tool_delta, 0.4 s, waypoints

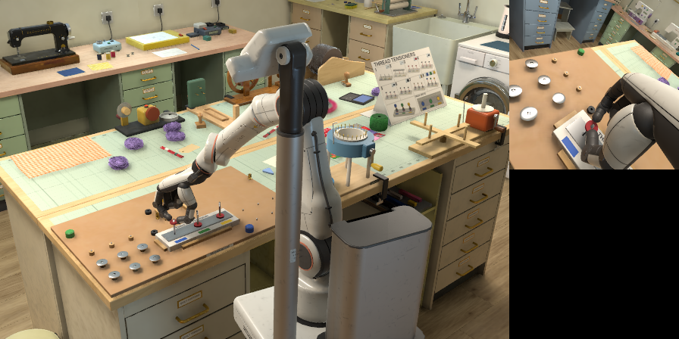R -245 964 1557, -6 99 -11, -89 0 46, 7, tips 24 46 155, 25 85 157, 9 64 90, -14 60 80, -31 60 72. Base. Camera 1042, 0 45 89, 100 0 0

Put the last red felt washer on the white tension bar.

R495500539500500501493t502512495i501490495m500499500r501499501l501500500 B500500500
